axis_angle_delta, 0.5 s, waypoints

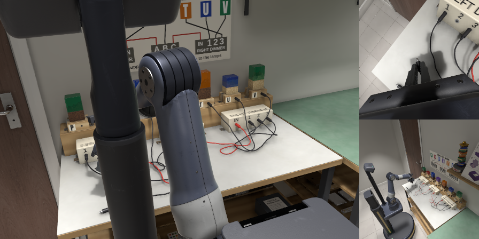R 508 182 87, 25 34 -91, 82 -58 0, 11. Base. Camera -335 176 621, 86 -27 -43, -33 -94 -5

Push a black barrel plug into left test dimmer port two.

position: 7.1 0.1 -0.4; rotation: 0.01 0.00 -1.00 36.6; gripper: 0.0
base: 0.0 0.0 0.0
